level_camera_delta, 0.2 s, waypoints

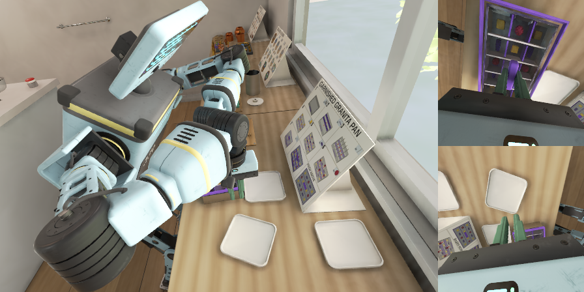R -16 478 414, 1 100 0, -99 1 -11, 13. L -85 585 644, 0 100 -1, 99 0 11, 15. Base. Camera 659, -8 60 79, 99 13 0

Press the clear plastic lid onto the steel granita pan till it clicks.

R500500500500500500500 L500505500500500500485 B500500500
